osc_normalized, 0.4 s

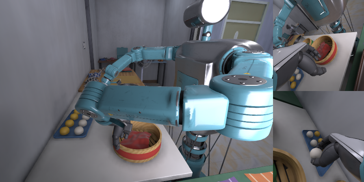R 594 -177 893, 0 -1 -100, 90 44 0, 38, tips 15 20 124, 21 73 125, 4 73 125. L 485 230 948, 0 0 -100, 50 87 0, 40, tips 15 -20 124, 21 -75 125, 4 -75 125. Base. Camera 510 601 1274, -18 -92 -36, -98 18 3

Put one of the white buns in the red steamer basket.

[-0.393, 0.387, 0.024, -0.004, 0.002, -0.041, 0.54, 0.001, 0.008, 0.003, 0.001, -0.009, 0.002, 0.000, -0.008, 0.002, 0.000, 0.000, 0.000, 0.000, 0.000, 0.000, 0.16, 0.000, 0.000, 0.000, 0.000, 0.000, 0.000, 0.000, 0.000, 0.000, 0.000, 0.000, 0.000]
